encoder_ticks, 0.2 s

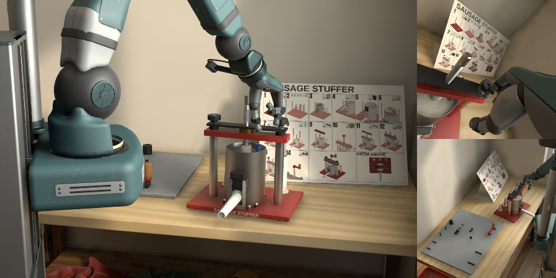R joints -29 11 131 -4 0, 471 246 1084, 8 4 -100, 87 48 9, 29, tips 15 15 124, 15 74 125, 6 43 74. Torso joints 730. Base. Camera 63 -1047 1391, 19 95 -25, 98 -20 1
1717,2174,3543,1997,2049,29,15,15,124,15,74,125,6,43,74,730,0,0,2048

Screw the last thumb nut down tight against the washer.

1701,2175,3541,1998,2048,30,15,15,124,15,78,125,6,43,74,730,0,0,2048
